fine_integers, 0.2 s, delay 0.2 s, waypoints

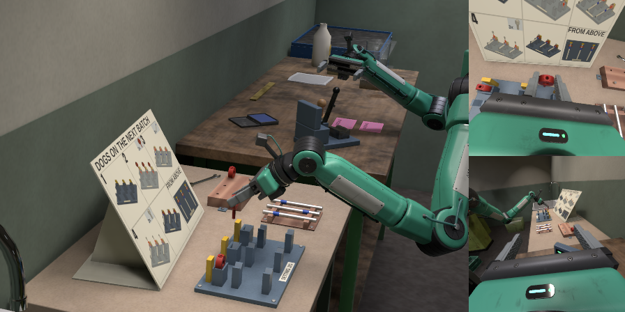R 591 -9 296, -19 98 -7, 98 19 7, 110. L 440 793 148, 75 22 -63, 29 -96 1, 32. Base. Camera -426 2154 812, 51 -79 -33, -83 -56 6
59114,-940,29611,-10744,-13984,-10929,11000,43988,79256,14820,-27046,-4020,-12932,3240,0,0,0

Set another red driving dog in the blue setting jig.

59117,-935,29618,-10733,-13985,-10942,11000,40581,83621,12057,-26961,-4077,-12810,2184,37,-12,-6
